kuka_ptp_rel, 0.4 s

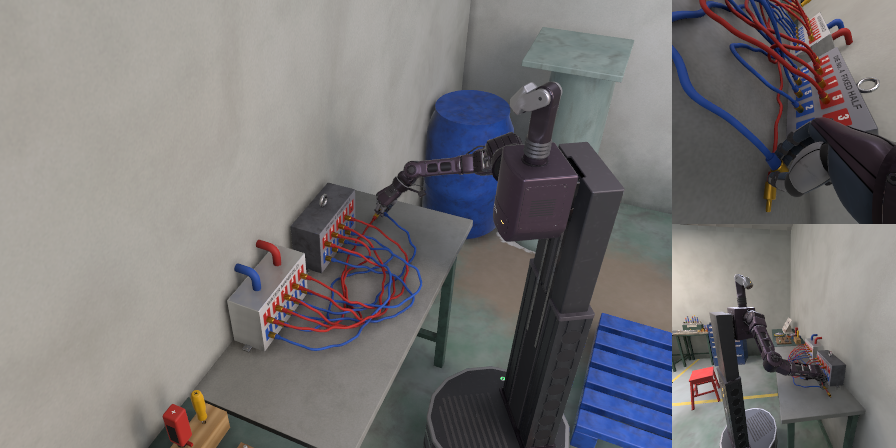R joints -19 50 16 75 86 -41 -78, 359 -508 57, 18 -27 -95, 85 52 2, 13, tips 13 25 105, 20 49 106, 5 51 106, -8 36 47, -18 35 43. Torso joints 816. Base. Camera 683 1366 1508, -6 -78 -62, -99 10 -3

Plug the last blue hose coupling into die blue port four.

PTP_REL {A1 10.07, A2 -0.66, A3 -7.87, A4 -3.24, A5 2.81, A6 -8.54, A7 -13.34}
GRIP(0.0)
SET_thumb({thumb_x 0.7, thumb_y 6.2, thumb_z -3.1})
SET_index({index_x -1.2, index_y -3.0, index_z -1.0})
SET_middle({middle_x -0.7, middle_y -2.8, middle_z -1.7})
